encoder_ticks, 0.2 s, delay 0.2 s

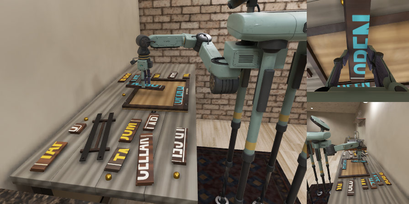R joints 80 111 -79 107 -67 93 39, 648 -169 79, 1 0 -100, -16 -99 0, 48. Torso joints 587. Base. Camera 385 924 479, 18 -89 -42, -98 -18 -4
2954,3309,1147,3269,1283,3107,2496,48,587,0,0,2048

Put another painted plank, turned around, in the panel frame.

3062,3307,1224,3441,1328,3104,3028,38,586,0,0,2048
